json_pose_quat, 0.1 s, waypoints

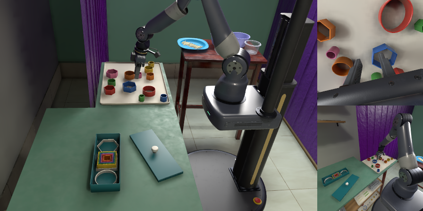R 491 -212 75, 16 0 -99, 2 100 0, 40. Base. Camera 581 1075 754, -14 -82 -56, -99 13 6
{"arm": {"position": [0.491, -0.212, 0.075], "rotation": [0.081, 0.012, 0.997, 0.000], "gripper": 0.040}, "base": [0.000, 0.000, 0.000]}

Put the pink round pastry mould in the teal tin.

{"arm": {"position": [0.473, -0.280, 0.068], "rotation": [0.047, 0.010, 0.999, -0.003]}, "base": [0.000, -0.001, 0.000]}
